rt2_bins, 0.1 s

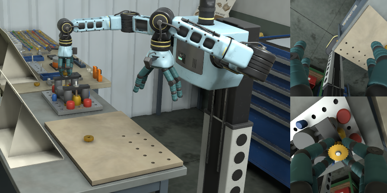R 425 -571 128, 0 1 -100, -51 -86 -1, 12, tips 19 -15 129, 19 14 130, -19 14 130, -19 -15 130. L 433 316 335, 0 0 -100, 57 -82 0, 112, tips 19 66 131, 19 -66 131, -19 -66 131, -19 66 131. Base. Camera 1139 1526 831, -45 -82 -35, -88 46 5

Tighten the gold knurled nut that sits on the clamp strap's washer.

0 128 128 128 128 128 87 255 128 128 128 128 128 128 128 128 128 128 128 128 128 128 128 128 128 128 0 128 128 128 128 128 128 128 128 128 128 128 128 128 128 128
